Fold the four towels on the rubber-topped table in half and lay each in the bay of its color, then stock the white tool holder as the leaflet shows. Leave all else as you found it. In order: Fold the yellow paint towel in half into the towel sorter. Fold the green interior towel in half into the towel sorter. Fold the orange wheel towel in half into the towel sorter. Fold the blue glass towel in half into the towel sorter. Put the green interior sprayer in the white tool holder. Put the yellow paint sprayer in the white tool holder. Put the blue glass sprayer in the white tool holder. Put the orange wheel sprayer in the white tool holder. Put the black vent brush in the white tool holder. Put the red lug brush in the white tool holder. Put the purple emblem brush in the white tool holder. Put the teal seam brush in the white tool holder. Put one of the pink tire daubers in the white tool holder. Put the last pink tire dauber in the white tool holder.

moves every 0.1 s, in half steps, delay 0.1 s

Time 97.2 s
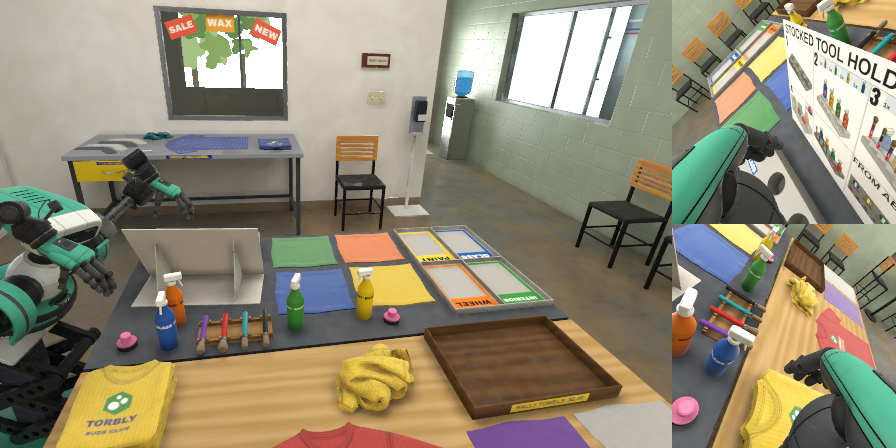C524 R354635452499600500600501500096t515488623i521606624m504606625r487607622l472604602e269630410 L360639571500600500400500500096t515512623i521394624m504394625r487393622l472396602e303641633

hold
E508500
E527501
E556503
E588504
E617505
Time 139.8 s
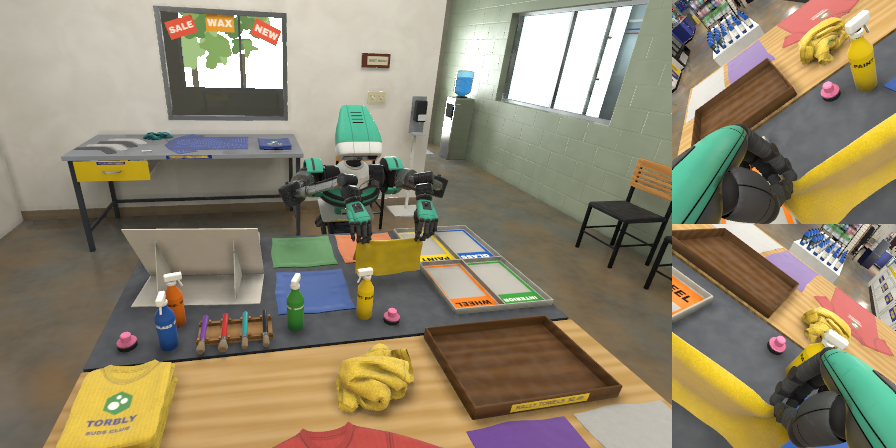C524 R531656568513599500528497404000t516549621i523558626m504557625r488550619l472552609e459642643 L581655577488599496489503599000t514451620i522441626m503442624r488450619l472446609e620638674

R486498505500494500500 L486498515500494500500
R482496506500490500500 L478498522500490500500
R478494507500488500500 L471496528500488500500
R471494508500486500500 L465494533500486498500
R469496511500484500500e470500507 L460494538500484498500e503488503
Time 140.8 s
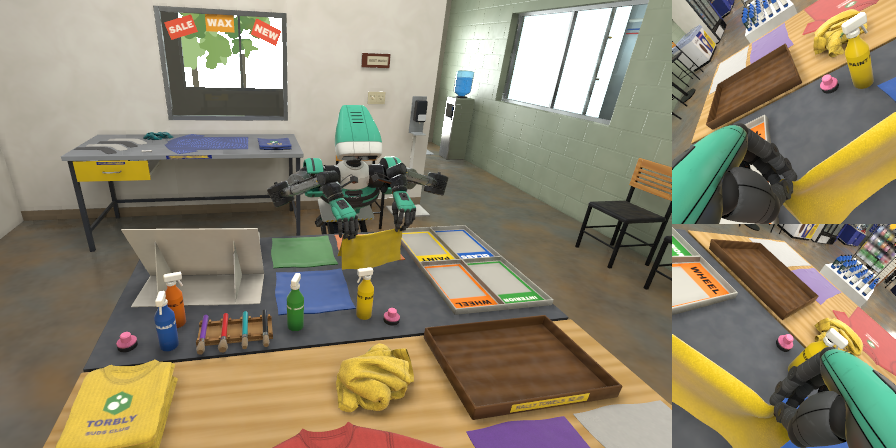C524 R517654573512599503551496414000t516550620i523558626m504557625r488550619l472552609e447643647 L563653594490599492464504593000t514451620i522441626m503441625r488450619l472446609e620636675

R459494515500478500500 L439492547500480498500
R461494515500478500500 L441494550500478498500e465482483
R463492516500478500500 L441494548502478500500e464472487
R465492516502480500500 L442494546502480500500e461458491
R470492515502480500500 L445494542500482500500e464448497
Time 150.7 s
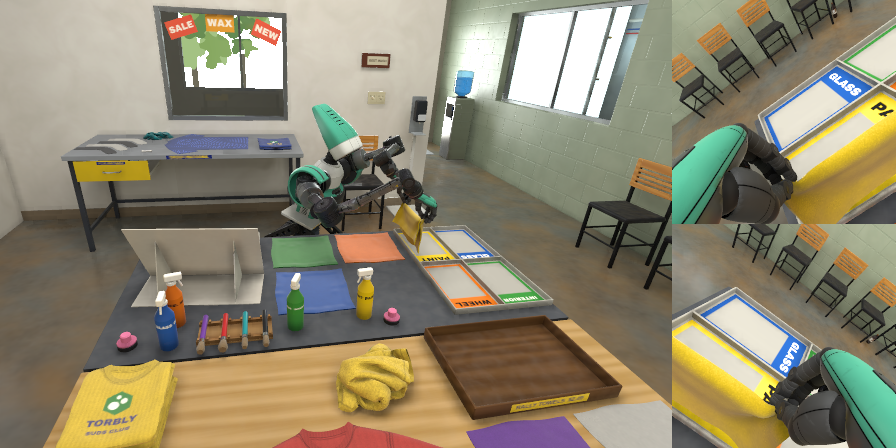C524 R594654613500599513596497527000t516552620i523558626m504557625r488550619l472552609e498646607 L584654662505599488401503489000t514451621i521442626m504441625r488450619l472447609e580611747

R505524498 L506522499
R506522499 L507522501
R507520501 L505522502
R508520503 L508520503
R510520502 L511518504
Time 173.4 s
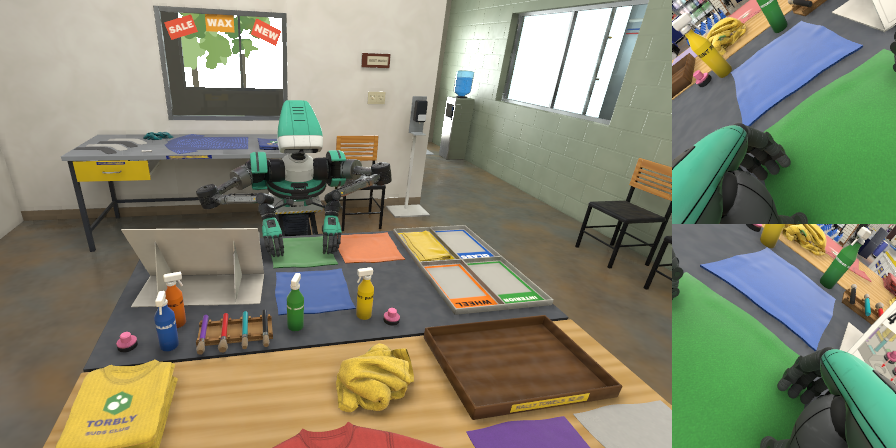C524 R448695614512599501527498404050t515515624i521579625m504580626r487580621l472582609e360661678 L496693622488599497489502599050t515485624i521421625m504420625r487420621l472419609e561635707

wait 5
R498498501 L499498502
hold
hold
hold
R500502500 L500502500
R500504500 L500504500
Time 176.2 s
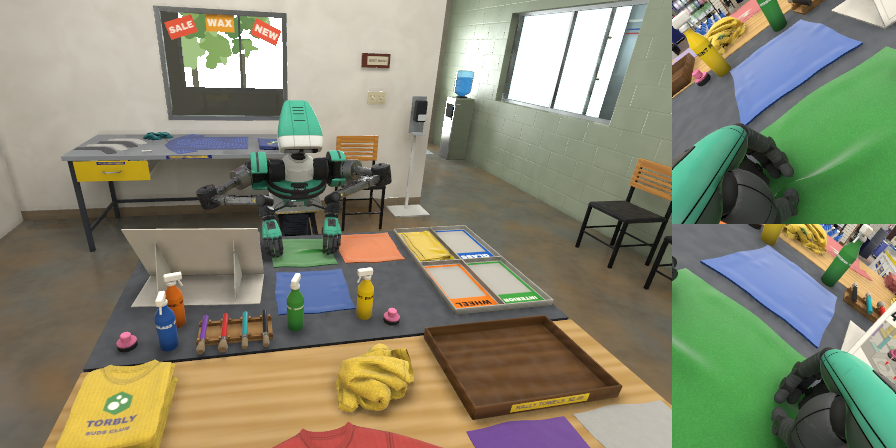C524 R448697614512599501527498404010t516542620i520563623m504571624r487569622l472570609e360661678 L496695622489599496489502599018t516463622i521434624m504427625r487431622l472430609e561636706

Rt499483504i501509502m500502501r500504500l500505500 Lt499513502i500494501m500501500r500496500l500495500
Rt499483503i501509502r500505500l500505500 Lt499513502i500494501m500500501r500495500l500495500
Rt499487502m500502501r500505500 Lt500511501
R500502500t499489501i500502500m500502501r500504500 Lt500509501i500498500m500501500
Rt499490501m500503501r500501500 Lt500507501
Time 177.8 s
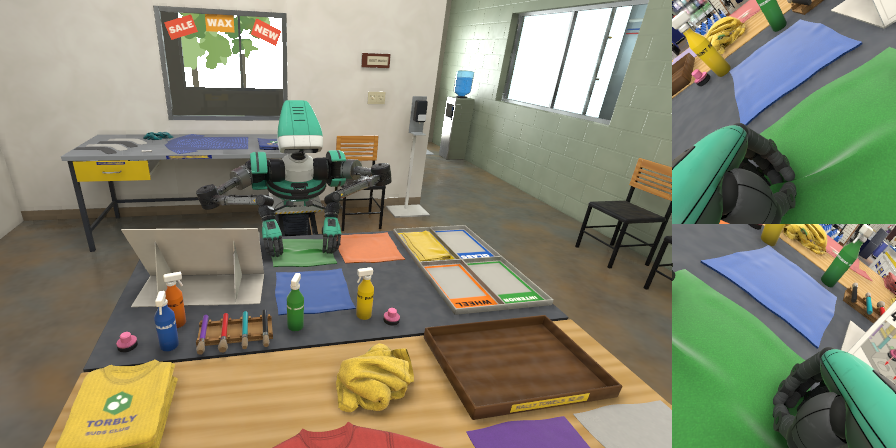C524 R448697614512599501527498404004t516543620i521559623m504567625r488565622l472567609e360661678 L495695622489599496489502599003t517456620i521440624m504437623r487436622l472436609e561636706

R500504500t500497502i500499501m500496501r500498500l500497500 Lt500497500i500506499m500503500r500504499l500502500
Rt501508498i499495499m500497499r500495500l500495500 Lt500496499r500504499l500502500
Rt502522492i499488496m500494497r500495500l500494500 Lt500498500i500504499l500502500
Rt503525490i499488495m500492497r500495500 Lt499501501i500503500m500502500r500504500l500502500
Rt503523489i500488495m500491497r500497500 Lt500496498i500506498m500504499
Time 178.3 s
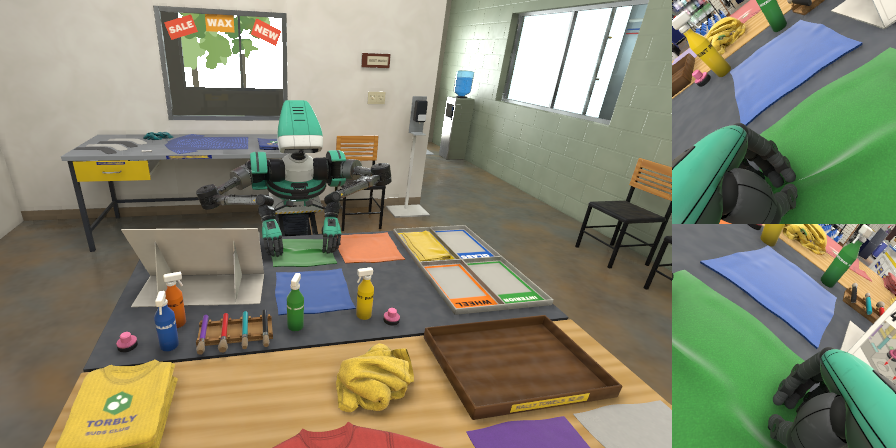C524 R448697614512599501527498404005t516541621i520558624m504565625r488562622l472563609e360661678 L495695622489599496489503599003t517458621i521441624m504438624r487441622l472440609e561636706

Ri500489496 Lt500493498i499508498m500505499l500501500
Rt504521488i499484494m500493498r500498500l500498500 L499506502t501485493i499512496m500507498r500502499l500501500
R499504502t504520488i499483493m500495499r500497500 Lt502478489i499516494m500508497l500501500
Rt499483507i501500502m500502504r500498499l501500500 Lt502479490r501503499l500502500
Rt501495504i501497500m500502502r500497499l500498500 Lt502482492i499514495m501504499
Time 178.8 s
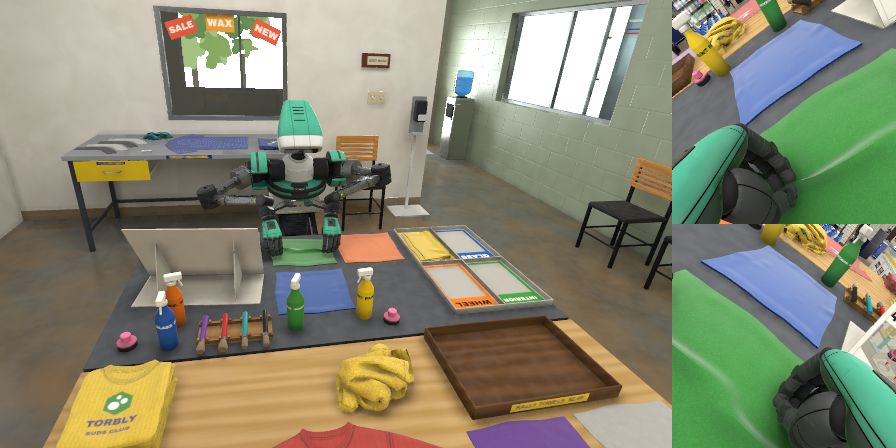C524 R448697614512599501527497404000t515553618i520558624m504556622r487560622l472560609e360661678 L495695622489599496489503599000t517457621i521442625m504443623r487444622l472442609e561636706

Rt499487506i500501501m500502502r500498499l500499500 Lt502479490i499516494m501505499l500502500
Ri500499500m500500501r500497500 Lt502477489i499518493m501506498r500502500
Rt500497502m500500502r500497500l500497500 Lt503473485i498521491m500508497r500502500l500501500
Rt500502501i500496500m500497501r500494500l500495500 Lt503469481i497524490m500510496r500503500l500501500
Rt500504500i500496500m500497501r500494499l500495500 Lt504468480i499525489l500501500
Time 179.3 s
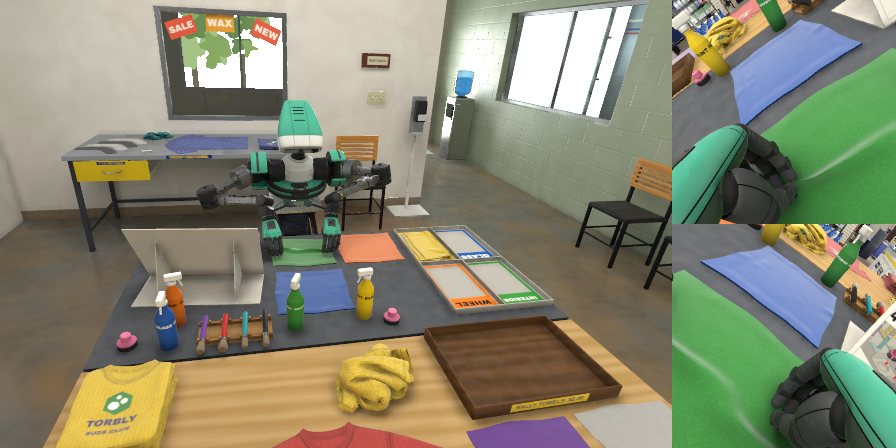C524 R448697614512599501527497404000t515541624i521557625m504556624r487559622l472558609e360661678 L495695622488599496489503599000t516456622i521441625m504444624r488446622l472445609e561636706

Rt500505500i500495500m500496500r500493499l500495500 L502508501502500501500l500501500
Ri500495500m500501500r500494500l500495500 Lt504468480i498526488m501510495r500502500l500502500
Ri500494499r500495500
Ri499495499m500497500r500496500 Lt504467480
Rt502519493i498487495m500493498l501499500
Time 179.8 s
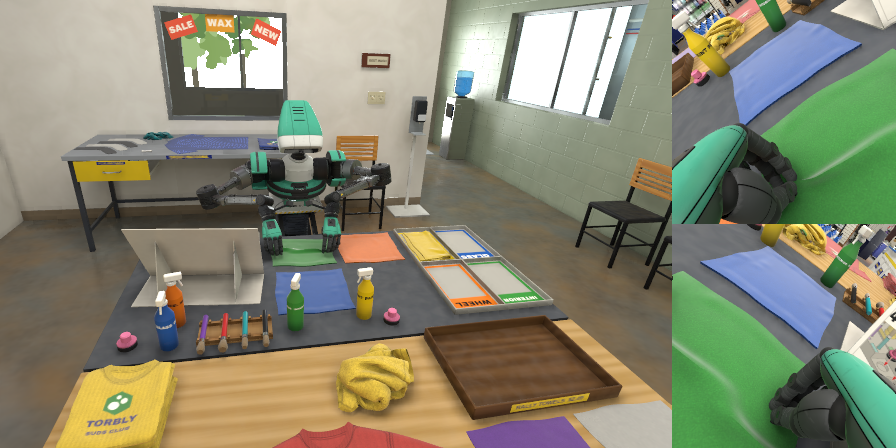C524 R448697614513599501527497404000t515544625i522553626m504555625r487550622l472550609e360661678 L495695622488599496490502599000t518455621i522441626m505445624r488448622l472447609e561636706

Rt504535483i497479491m501489496 Li497527488r500502499
Rt507544473i497473486m501486494 Lm500510495l501501500
Lm500511495
Rm500488494 L501508502t503468479r500502500
Lt502473482i498528487r500502500l500501500
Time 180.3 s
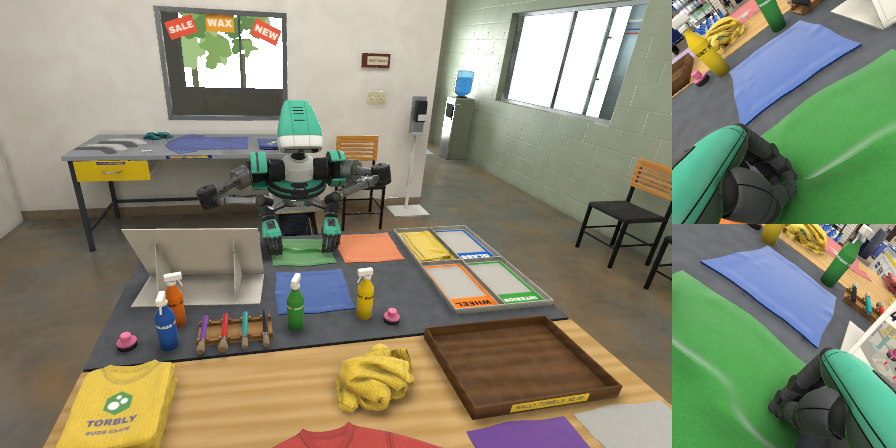C524 R447697614512599501527497404000t513551623i522551626m505552625r487548622l473549609e360661678 L495695622488599496490502599000t519449620i522441627m504446624r487449622l473448609e561636706

hold
Rt509536477
Lt503473482
hold
hold
Rt509535476
hold
hold
hold
hold
Rt508534477
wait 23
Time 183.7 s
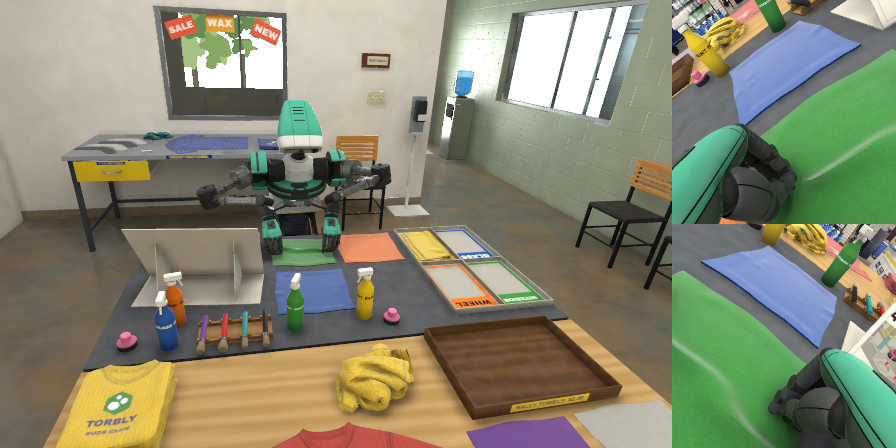C524 R448697615512599501527498404000t513556621i522550625m502549624r487547622l473549609e360661678 L495695622488599496490502599000t518448619i520441627m504447624r487449622l473449609e561636706

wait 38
R500502500 L501506502
R499496502t507528483i497479490m503491496 L501504502i499529486
R499490502t504507495i499492496m502499498r500505500l499505500 L501500502m501510495
R499482502499498502500t502492502i499498499m502500500r500503500l500504500 L501496502r500502499
R501478502t501482503i499505500m501506501r500508500l500508500 L501492502e499490502
R501478502t501486503i499502500m501503501r500503500l500503500 L502490501m501505497l500501500
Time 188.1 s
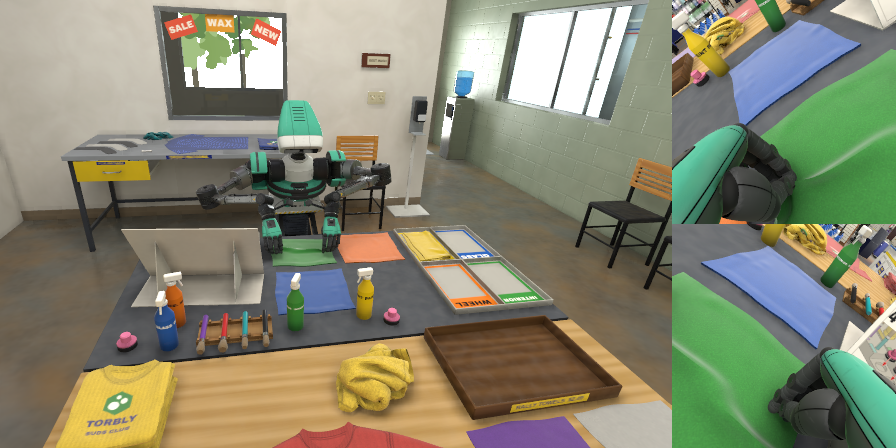C524 R447695615512599501528498404000t514554621i522551625m503551624r487551622l472552609e360661678 L495695622488599497490502599000t518448619i521441627m504452622r487450622l473449609e561636706

R499482502499498502500t501482503i500508500m500508500r500507500l500506500 L500490500m500502499r500501500
R499488502t501487504i500504500m500504501r500502500l500502500 L500492500m500501500
R499494502t500480504i501510501m500510502r500506500l500507500 L500492500
R499498502498498501500t500482504i500507502m500508502r500502500l500503500 L500494500
R499498504t500477504i500511502m499512502r500507500l500507500 Lt503473482
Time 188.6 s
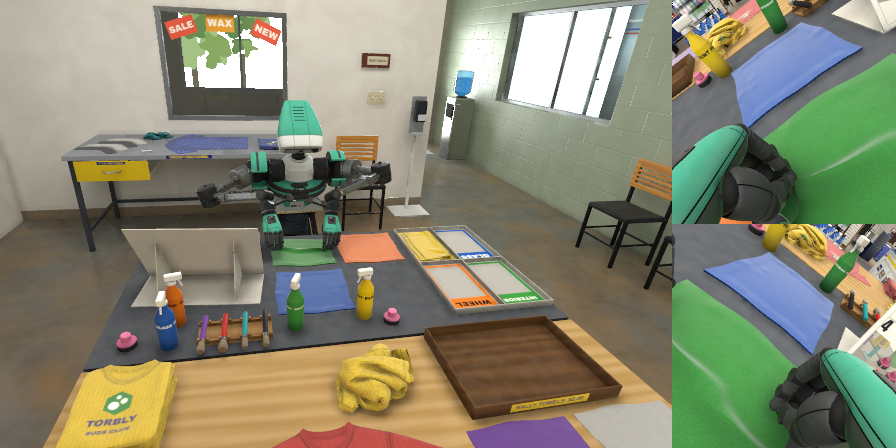C524 R448691615510599501529498404000t514551619i523554624m504552623r487558622l472560609e361659677 L495692622488599497489502599000t518448619i520441627m505456620r487452621l472450609e561634707

R498498506499498502500t500493501i499503501m500504501r500502500l500502500
R498498506499498502500t500492501i499507500m500507501r500507500l500506500
R499500504499498502500t500497500i499503499m500503500r500503500l500503500
R498500506499498502500t500493500i500507499m500507499r500508500l500508500
R498500506499498502500t501499501i500501500m500502500r500502500l500502500
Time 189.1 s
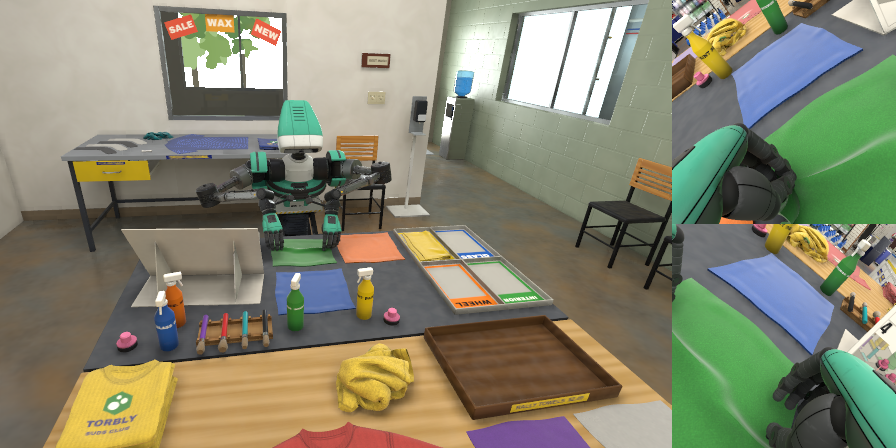C524 R447691616509600500531497405023t514528624i521566626m503566626r487566622l472568609e360659678 L495692622488599497489502599000t518447620i520441627m505456620r487452621l472450609e561634707

R500498506499498502500t501495501i500505500m501506500r500506500l500506500
R500498506499498504500t501497500i499502500m501503500r500503500l500503500
R500500506t500492500i499508500m500508500r500508500l500508500
R498500506499498502500t500499500i500501500m500501500r501501500l500501500
R498500506499496502500t500495500i500505500m500505500r501505500l500505500
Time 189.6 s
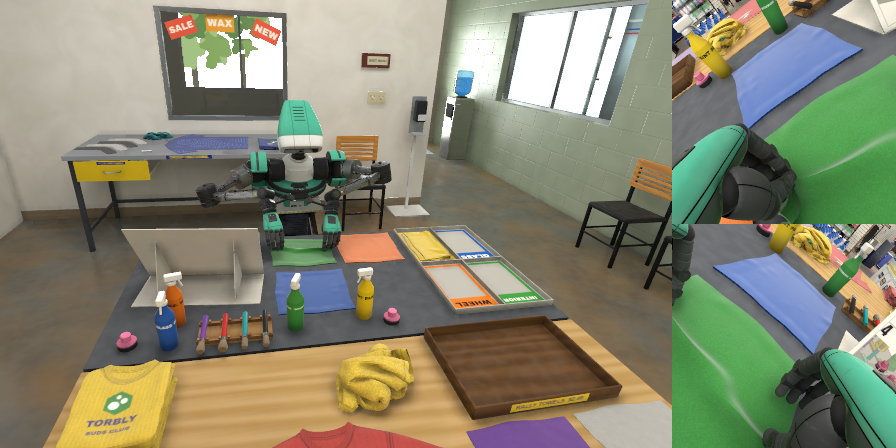C524 R447691618506600500533498406037t515521624i521572626m504573625r487573622l472576610e360659678 L495692622488599497489502599000t518447620i520441627m505456620r487452621l472450609e561634707

R498498506t500498500i500502500m500501500r500501500l500501500
R498500506499498502500t500493500i500507500m500507500r500507500l500507500
R499500504t500498500i500501500m500501500r500501500l500501500
R499500504499500502500t500494500i500506500m500506500r500506500l500505499
Rt500498500i500502500m500501500r500502500l500501499
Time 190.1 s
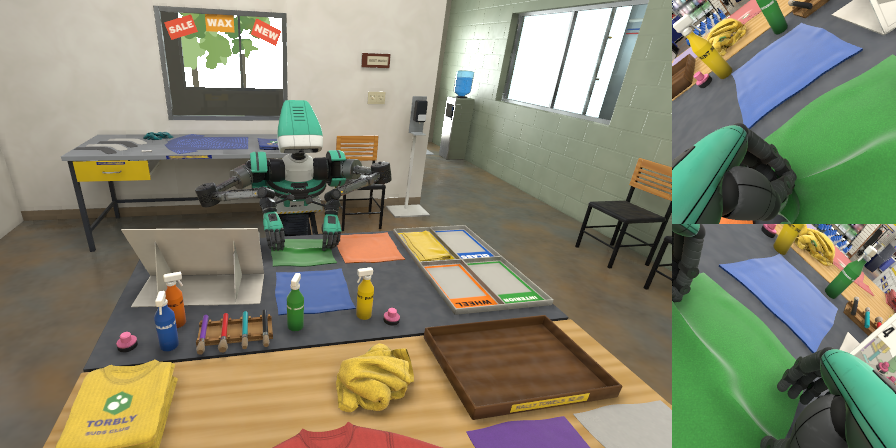C524 R447691619505600499535498406049t515515624i521579626m504579626r488579622l472582610e359659678 L495692622488599497489502599000t518447620i520441627m505456620r487452621l472450609e561634707

R499500502499498502500t500493500i500507500m500507500r500507500l500507500
Rt500491500i500509500m500509500r500509500l500509499
hold
hold
Rl500502499
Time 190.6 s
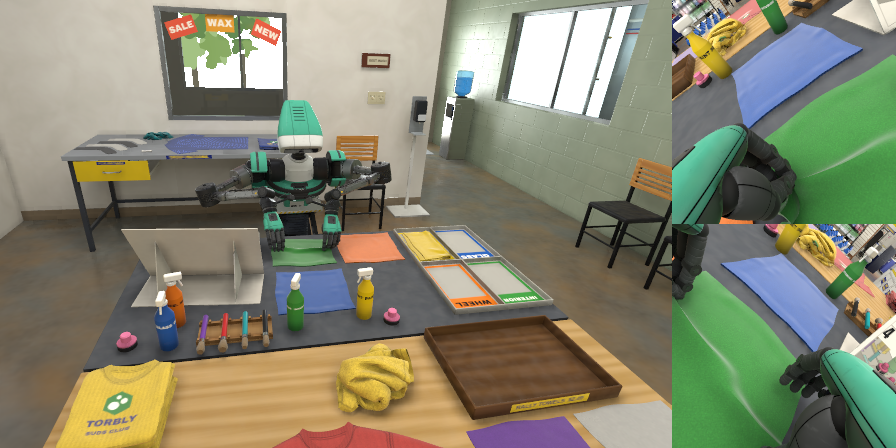C524 R447691620504600499536498407069t515505625i521589626m504589626r488590622l472590609e359659678 L495692622488599497489502599000t518447620i520441627m505456620r487452621l472450609e561634707

hold
Lt502474483i499527488
Lt501482489i499524490m500498501r500498500l500498500
Lt498501500i500512496m499492504r500494500l499494500
R501498502501500498500 L499498502t498518505i500502498m499488504r500492500l501493500
Lt498517505i499502498m499489504l500494500
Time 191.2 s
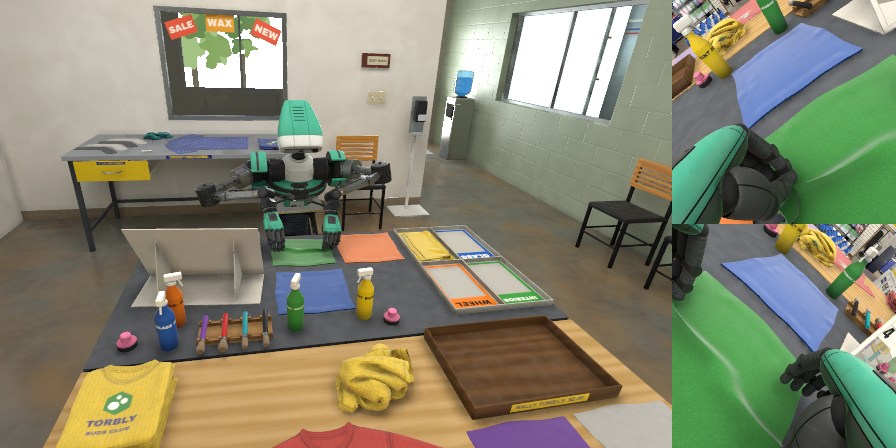C524 R447691620504600499536498407071t515504624i521590626m504590626r488591622l473589609e359659678 L495692622488599497489502599000t517448620i522442627m504453622r487448621l472446609e561634707

R500500500501502498500 L500496500t498517504i500497499m500489503r500492500l500493500
R500500500 Lt500508502i500497500m500495501r500496500l500495500
R502498501 L500498500t500507501i500494501m500494501r500494500l500493500
R502498501499500498500 L499496502t500503500i500498500m500497500r500498500l500497500
R502498501 L499494502500502500500t500507500i500494500m500494500r500494500l500494500
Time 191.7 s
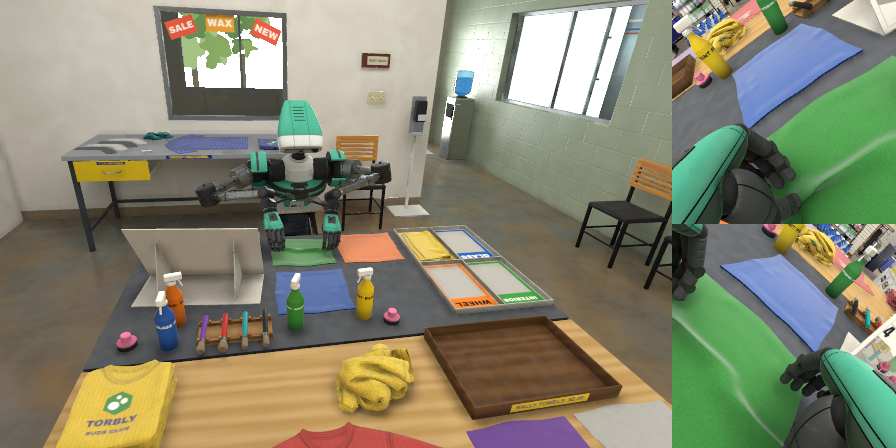C524 R447690620505600499535498406071t515504624i521590626m504590626r488591622l473589609e359659678 L495691622488599497489502599014t515467624i521438626m504439626r487438621l473436609e561634707

R501500502501502498500 L499494502499502498500t500502500i500499500m500499500r500498500l500499500
L498492501499504496500t500506500i500494500m500494500r500494500l500494500
R502500501501500498500 L495492503499506496500t500503500i500498500m500498500r500498500l500498500
R502498501 L495490503499506496500t500508500i500493500m500493500r500493500l500493500
R502498501501500498500 L495490503499506496500t500502500i500498500m500498500r500498500l500498500
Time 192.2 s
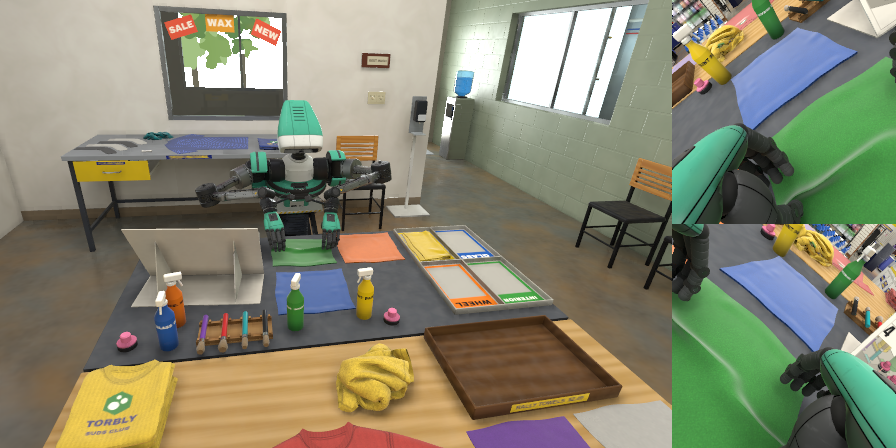C524 R448691620507600499534497406071t515504624i521590626m504590626r488591622l473589609e359659678 L495690623491600497493503600026t515474624i521433625m504433625r487432621l472430609e561633707

L495492503499506498500t500506500i500494500m500494500r500494500l500494500
L497496503501504498500t500502500i500498500m500498500r500498500l500498500
Lt500507500i500493500m500493500r500493500l500493500
L498500501t500502500i500498500m500498500r500498500l500498500
L497500503t500506500i500494500m500494500r501494500l500494500
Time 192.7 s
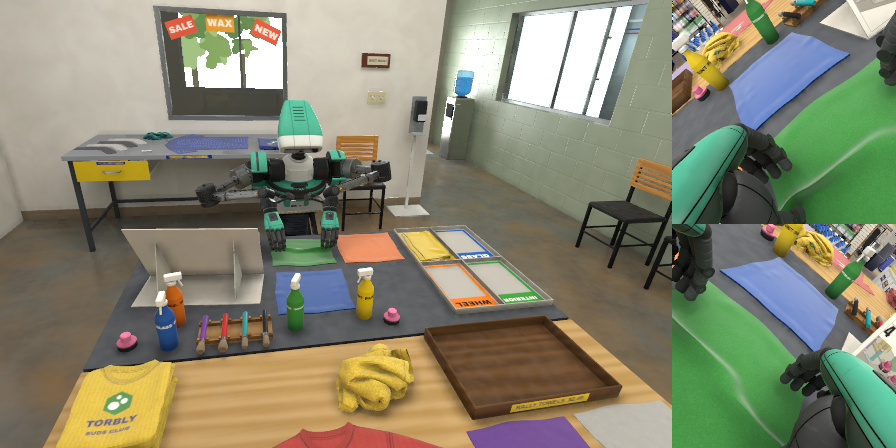C524 R448690620508600500534497406071t515504624i521590626m504590626r488591622l473589609e359659678 L494688623493600497497503600041t515481624i521425625m504425625r487424621l472422609e561632707

Lt500502500i500498500m500498500r501499500l500498500
Lt500507500i500493500m500493500r500494500l500493500
L499500502t500508500i500493500m500493500r500493500l500493500
hold
Lt500503500
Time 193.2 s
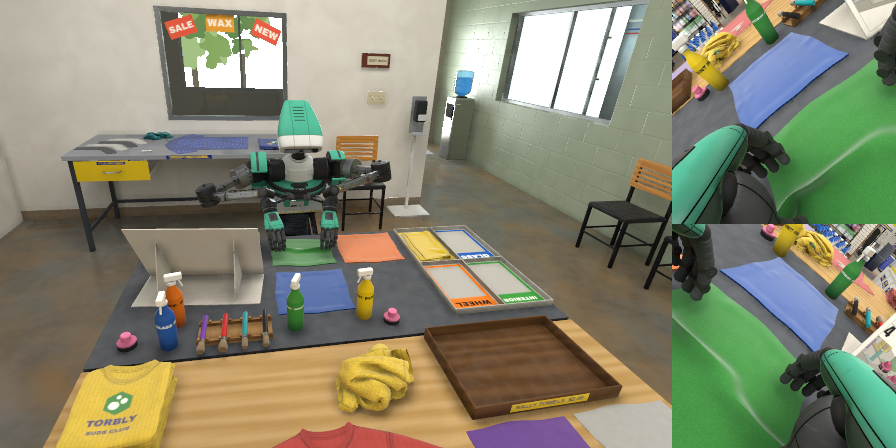C524 R448690620508600500534497406071t515504624i521590626m504590626r488591622l473589609e359659678 L494688624493600497497503600058t515490624i521417626m504416626r488416622l472413609e561632707

hold
Lt500502500i500498500m500498500r500498500l500499500
L499500502t500503500i500497500m500497500r500497500l501498500
R499500502
Ll500499500
R500500500 Lt500502500i500498500m500498500r500497500l500498499
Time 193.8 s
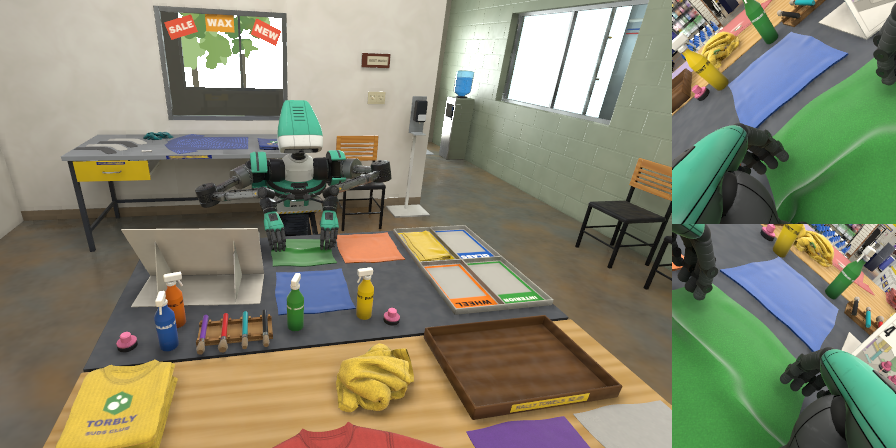C524 R448691620508600500534497406071t515504624i521590626m504590626r488591622l473589609e359659678 L493689624493600497497503600066t515494624i521413626m504413625r488412621l473411609e561632707

Lt500503500i500497500m500497500l500497499
R500500500 L500500500
hold
L499502502
R499502502 L499502502
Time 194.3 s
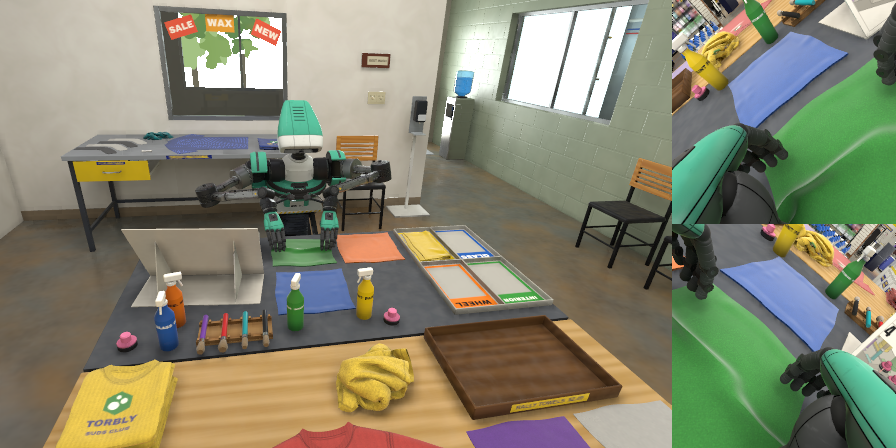C524 R448691620508600500534497406071t515504624i521590626m504590626r488591622l473589609e359659678 L493689624493600497497503600072t515496624i521410626m504410625r488410621l473408608e561633707

L500504500
R500506500 L500508500
R500508500 L500510500
R500508500 L499510502
R500506500 L499508502
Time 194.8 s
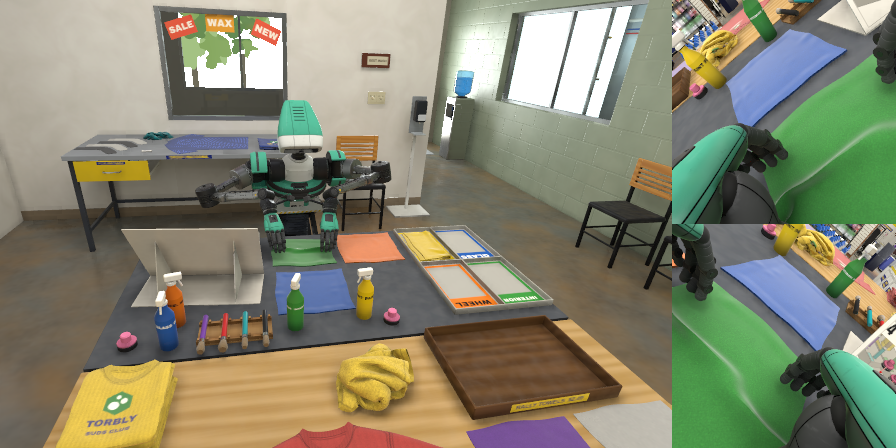C524 R448692620508600499534497406071t515504624i521590626m504590626r488591622l473589609e359660679 L494691624493600497497503600072t515497624i521410626m504410625r488410621l473408608e561633707

R500506500 L500506500
R499504502 L500504500
hold
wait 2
R500502500 L500502500
R500506500 L500506500
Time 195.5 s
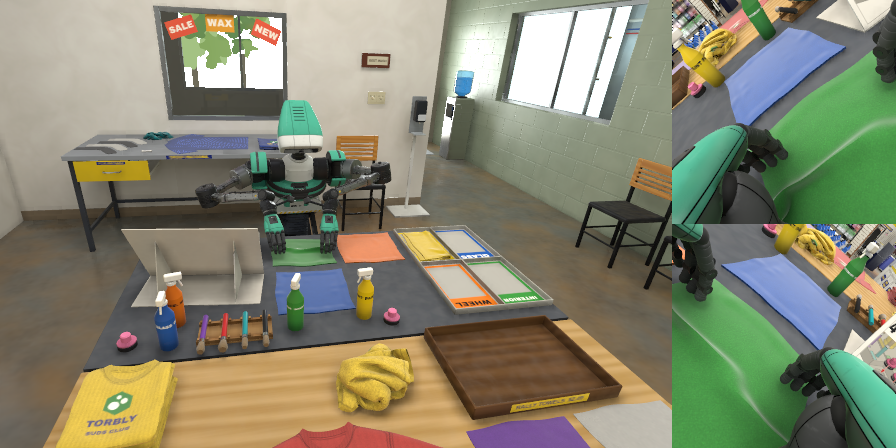C524 R448693620508600500534497406071t515504624i521590626m504590626r488591622l473589609e359660679 L493692624493600497497503600072t515497624i521410626m504410625r488410621l473408608e561634706

R500508500 L500506500
R500508500 L500506500
R500508500 L499506502
R500506500 L499506502e500496500
R500506500e498496499 L500506500
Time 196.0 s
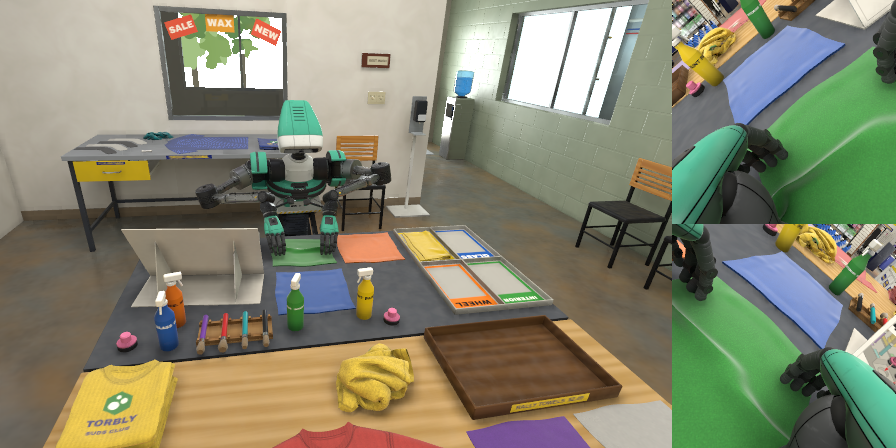C524 R448695620508600500534497406071t515504624i521590626m504590626r488591622l473589609e359661679 L493694624493600497497503600072t515497624i521410626m504410625r488410621l473408608e561635706

R499506502 L500506500
R500506500 L500506500
R502510501 L500508500t501500500
Rt501500500 L500508500m501500500
R500508500
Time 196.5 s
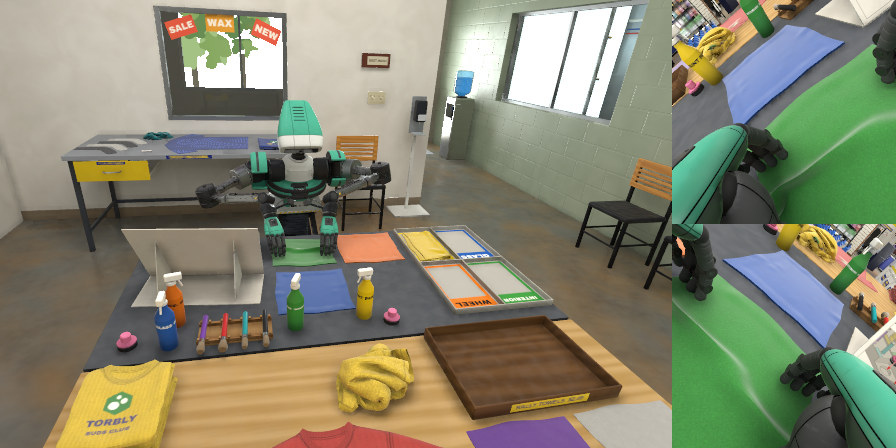C524 R448696620508600499534497406071t514504624i521590626m504590626r488591622l473589609e359661679 L493695624493600497497503600072t515497624i521410626m504410625r488410621l473408608e561635706

hold
R500508500t502499500
hold
R500510500 Lm500499500
L500510500
R500512500m500500499 L500512500
R500514500
L500512500t500499501
Rt503499500
Rt503499501
Rm500500501
Rt502501501i500499500m500498501r500498500l499502499 Lt500495500i500503500m500502500r500504500l500504501
Rt501506500r500495500l500499500 Lt501481499i499510500m500506500r500505500l500505501
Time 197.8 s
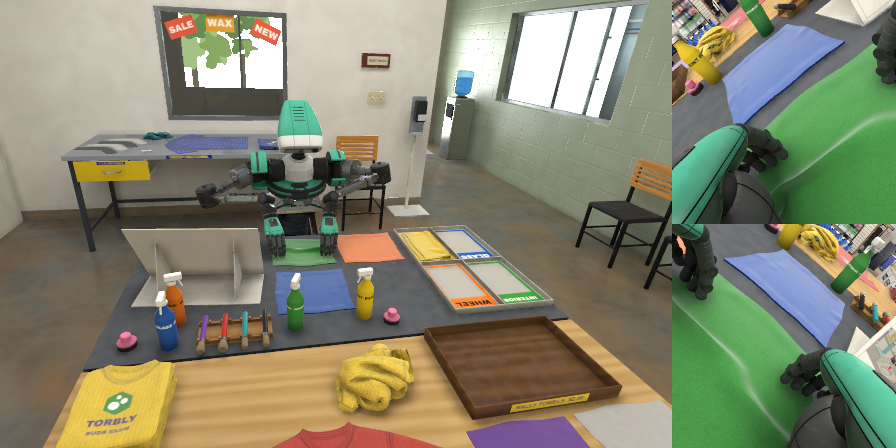C524 R448697620508600500534497406071t514504625i521590626m504591625r488591622l473589609e359661679 L494695624493600497497503600072t515497625i521410626m504410625r488410621l473408608e561635706

Rt501518499i500493500m500495500 Lt502466496i499518500m500510500
Rt502532496i500486500m500492499 Lt503460493i499519498m500513499r500504500l500503500
Rt504541492i499481498m500488498r500498500l499501499 L501514496t502470494m500513499r500507500l500506500
Rt504536493m500489499r500495500l499498499 Lt501488497i500510498m500515499r500512500l500511500
Rt502523495i500491498m500489499r500490500l499493499 Lt499504502i500506500r500515500l500514500
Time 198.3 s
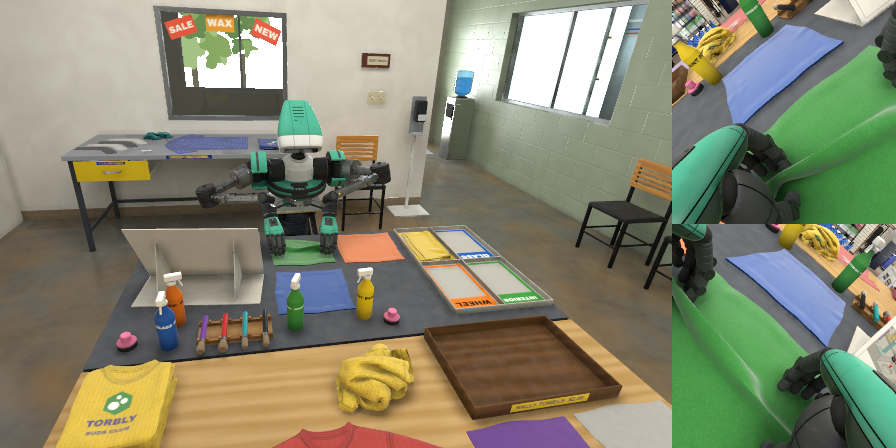C524 R448697621508600500534498406046t514518624i521576625m504583625r488586622l474584611e359661679 L493695624493600496497504600023t517462620i520429624m504418624r488417622l473416609e561635706

Rt500502500i500497500m500493500r500493500l500493499 Lt499508503i500502500m500510500r500510500l500508500
Rt499486504i500506501m500500501r500499500l499502499 Lt499515503i500493501m500502500r500498500l500497501
Rt498473505i500513501m500506501r500505500l500507500 Lt499523503i501485501m500495500r500488500l500490500
Rt498472504i501515501m500507501r500506500 Lt499523502i501484501m500494500r500487500l500488499
Rt499473502i501513500m500508501r500506500l500505499 Lt499522501i500487500m500494500r500491500l500491499
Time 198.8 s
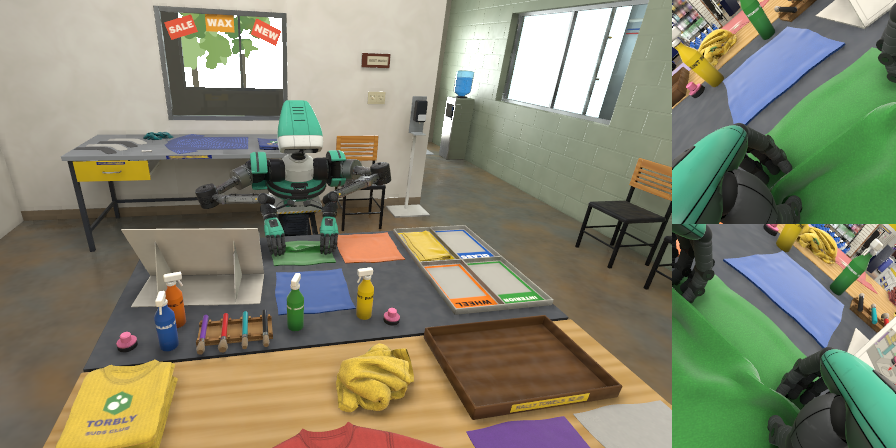C524 R448697620508600498534496406029t516531622i520574625m504578624r488580622l472582610e358661679 L493695624493600495497504600034t516472623i521427625m504420625r488424622l473422610e561635706

Rt499473501i500509500m499507501 Lt499523501i500491500m500495501l500495500
Rt499473501i500502500m499505501r500501500 Lt499523501i500494500m500494501r500498500
Rt498473500i500498500l500501500 Lt499523500
Rt498474499 Lt499522500i500499500m500495501
Rt498474498 Lt499521499i500503500
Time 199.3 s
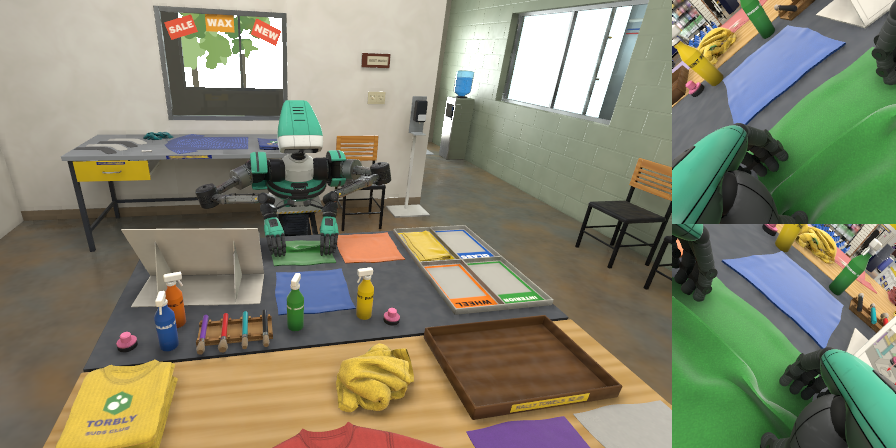C524 R448697619508600499534496406054t516516624i521586625m504586626r488585622l472587609e359661679 L494695623493600496497504600056t516486624i521412625m504416625r488415622l473413609e561635706

Rt499490501r500496500l500496500 Lt499505500i500505500m500501500r500502500l500502500
Rt500511500i500492500m501496499r500494500l500495500 Lt499501500i500505500m500502500
Rt502529495i499483499m501491498 Lt500489499i500507500m500504499r500505500l500504500
Rt504542487i499477496m501487497 Lt502472495i499515499m500511499r500505500l500505500
Rt504539487i499480496m500486498r500494500l500494500 Lt504458488i499523496m500517497r500506500l500505500
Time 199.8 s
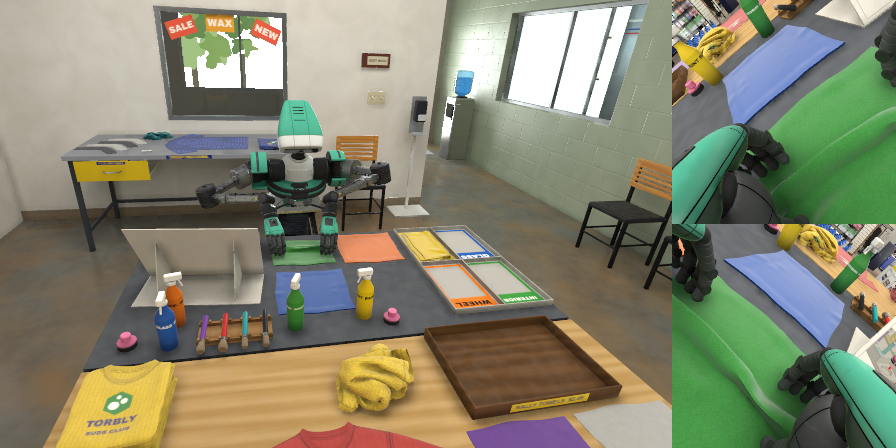C524 R448697620508600500534497406047t515517624i521576625m504582625r488580622l472582609e359661679 L493695624493600497497503600055t515487624i521418625m504415625r488418622l473416610e560635706

Rt502519493m500487499r500489500l500489500 Lt503465490m500515498r500507500l500506500
Rt499499502i500494500m500489500r500488500l500488500 L502510501500500500500t501487496i500511498m500513499r500511500l500510500
Rt499496503i501496500m500493500l500492500 L501508504t499504503i500505500m500510500r500510500l500510500
Rt499490504i501501501m500497500r500497499l500499500 Lt499510504i500500501m500505500r500505500l500504500
Rt498481505i500510502m499503501r500506500l500507500 Lt498521506i500492501m500497501r500495500l500494500
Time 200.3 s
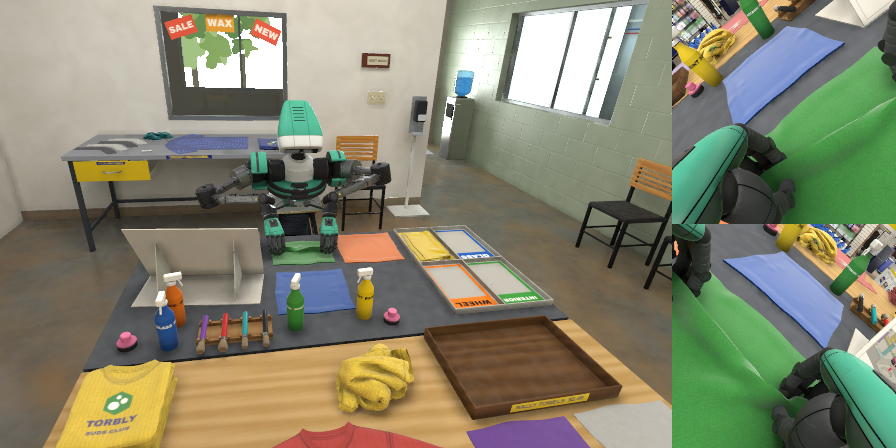C524 R448697619508600498534496406008t517543619i520562624m505571624r488569622l472569609e359661679 L493695623493600495497504600006t518454617i520436624m504430624r488430622l473429610e561635706

Rt498475505i500515502m499506501r500510500l500511500 Lt498526505i501486501m500492501r500490500l500489500
Rt499477503i500515501m500507501r500510500l500509500 Lt498523503i501486501m500491501r500490500
Rt499478502i500511500m500507501r500507499l500505500 Lt499520502i501489501m500492501r500492500
Rt499478502i500507500r500502500 Lt499519502i500493501m499492501
Rt499477501i500503500m500505501 Lt499519502i500495501m499493502
